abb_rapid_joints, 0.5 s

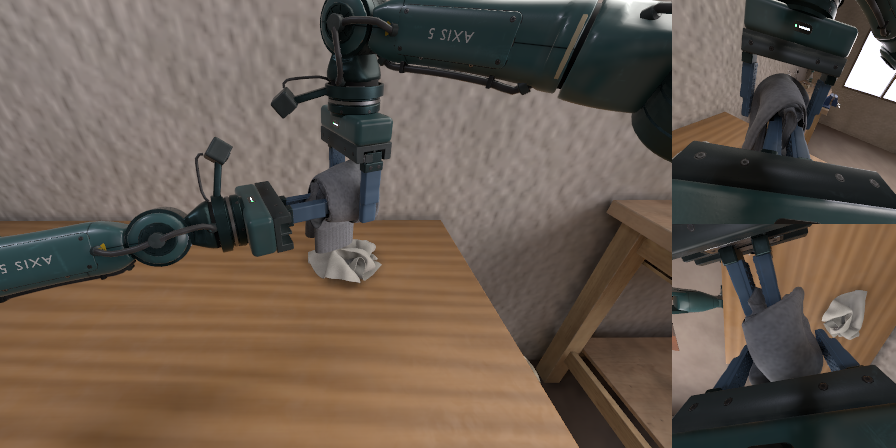R joints 120 9 -102 66 -60 96 -58, 501 -22 1125, 0 0 -100, 91 41 0, 84. L joints 89 52 -90 118 -68 0 -22, 481 5 1130, 41 -91 0, -91 -41 2, 7. Torso joints 364. Base. Head 0 31. Camera 119 0 1315, 85 0 -52, 0 -100 0
T_ROB_R: MoveAbsJ [120.5,8.9,-102.3,66.4,-60.0,95.9,-58.4], vmax, fine, tool0;
T_ROB_R: g_MoveTo 84.0;
T_ROB_L: MoveAbsJ [88.6,52.1,-89.9,118.2,-68.3,-0.2,-21.9], vmax, fine, tool0;
T_ROB_L: g_MoveTo 7.5;
Set_torso [364.0];
Set_base [0.0,0.0,0.0];
Set_head [0.0,31.4];

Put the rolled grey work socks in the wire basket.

T_ROB_R: MoveAbsJ [120.5,9.1,-102.2,66.6,-60.0,95.8,-58.3], vmax, fine, tool0;
T_ROB_R: g_MoveTo 66.4;
T_ROB_L: MoveAbsJ [88.7,52.1,-90.0,118.2,-68.4,-0.3,-22.0], vmax, fine, tool0;
T_ROB_L: g_MoveTo 5.0;
Set_base [-0.1,0.0,0.0];
Set_head [0.0,31.5];
